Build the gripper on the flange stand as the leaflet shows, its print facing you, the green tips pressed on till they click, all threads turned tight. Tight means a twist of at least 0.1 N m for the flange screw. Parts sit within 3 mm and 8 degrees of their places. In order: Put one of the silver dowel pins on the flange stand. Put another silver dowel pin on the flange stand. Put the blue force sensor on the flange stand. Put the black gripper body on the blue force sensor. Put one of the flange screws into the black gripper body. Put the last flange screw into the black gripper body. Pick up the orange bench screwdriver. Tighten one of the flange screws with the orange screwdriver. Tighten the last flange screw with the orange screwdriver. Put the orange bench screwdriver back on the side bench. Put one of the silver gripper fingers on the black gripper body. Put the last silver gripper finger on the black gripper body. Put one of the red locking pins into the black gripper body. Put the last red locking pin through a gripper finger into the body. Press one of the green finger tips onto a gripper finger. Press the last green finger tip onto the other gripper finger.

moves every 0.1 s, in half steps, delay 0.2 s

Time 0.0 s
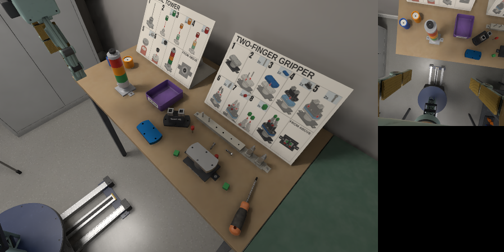C554 R407603386500600500570500429176e343434333

hold
B504500500
B515500500
B531500500
B545500500
B554500500
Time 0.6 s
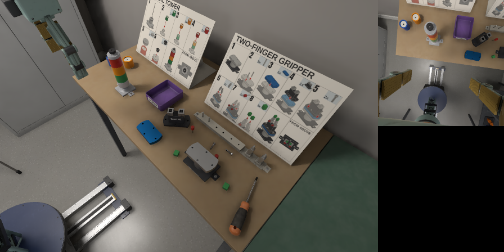C554 R409603388500600500570500429176e344434334

B556500500
B554500500
B546500500
B534500500
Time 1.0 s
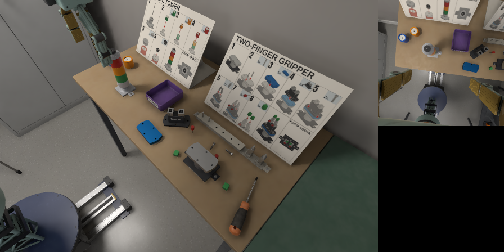C554 R425603404500600500570500429176e359434349

B519500500
hold
hold
hold
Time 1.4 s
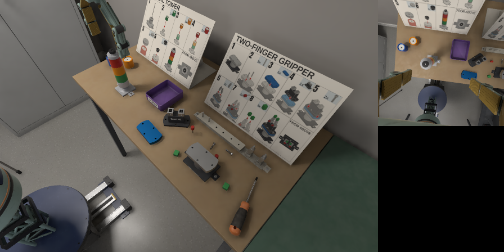C554 R434603413499600499570500429176e370434360

hold
hold
hold
R511500490502500501500
R525500476504502500500
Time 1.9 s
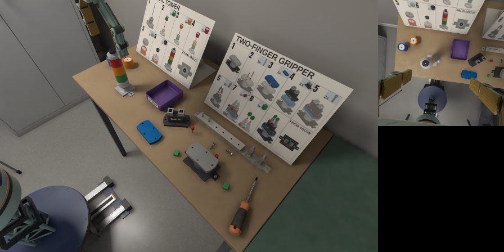C554 R433603412500600500570500429176e370434359

R550498454507502499500
R571498437510502498500
R585500423512504498500
R590504417512504497500
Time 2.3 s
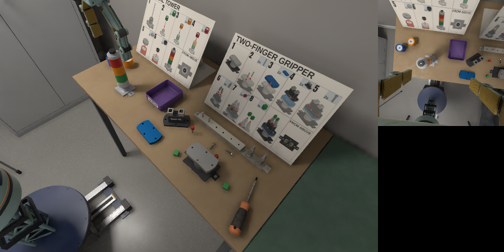C554 R438603408500600502569502428176e372434356

R592506418511504494500
R593508416508504491500
R592512418507502490500
R592516418507502488500
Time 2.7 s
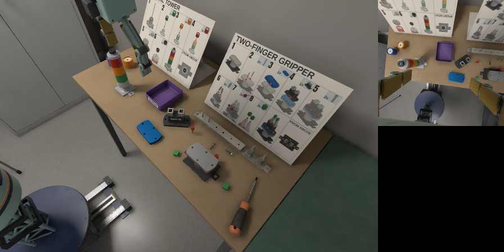C554 R454603394501599511568507427176e382435345

R595518417506502487500
R593522416506502487500
R592524418504500486500
R593528416503500484500
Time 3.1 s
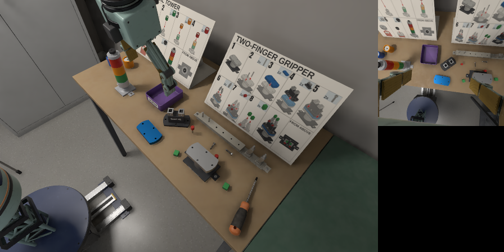C554 R474606376506598518568509427176e392438334

R592530418501500483500
R591532419501500483500
R582532426499498487500
R567528440499498487500
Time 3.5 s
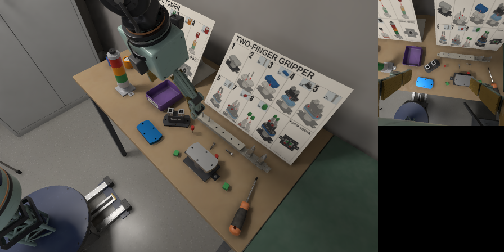C554 R492611359513597522569507428176e403444325

R546520459498500488500
R528512475
R516506489
hold
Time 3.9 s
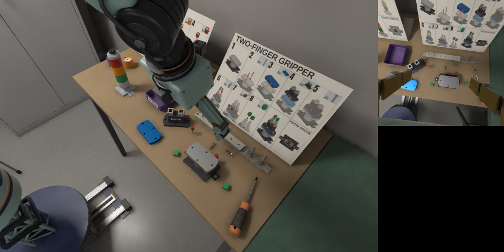C554 R509617344520595523570503429176e412450317

hold
R497500501499500497500
R499500502
hold
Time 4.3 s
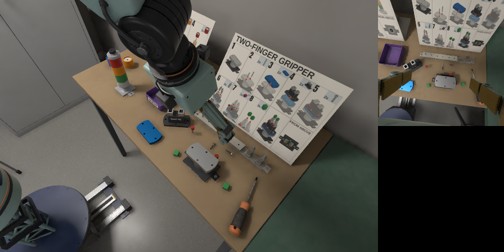C554 R511618343522595523570501429176e413451317

hold
hold
R505510513498500504460
R511524531497500507460
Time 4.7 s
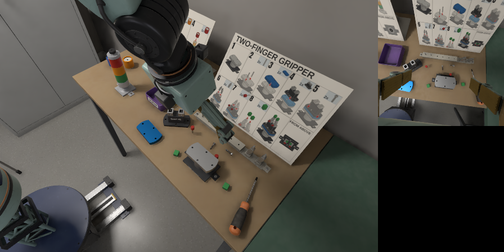C554 R511618343523595522570500429176e412451317

R520548561494498515460
R524566582491496520460
R531578600487498520460
R532580603481500518460
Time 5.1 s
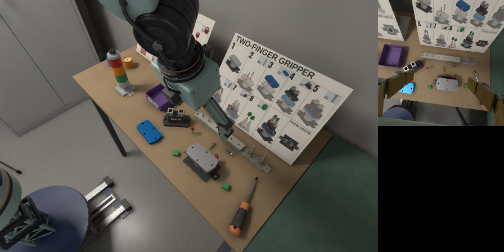C554 R513622349517596521570503429159e417456322

R530576598479500513460
R528572588479500508460
R519558563485502504460
R512544542489502500460
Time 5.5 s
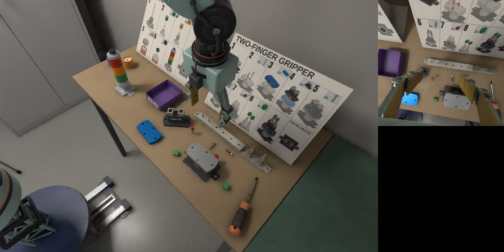C554 R519638369502600509571505429110e432475340

R506528518496500498460
R501514507500500496460
R500504500502500496468
hold
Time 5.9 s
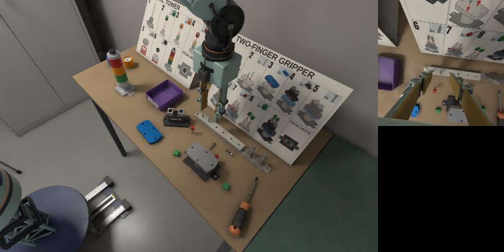C554 R522648379499600499570500429052e438487351

hold
R501500498
hold
hold
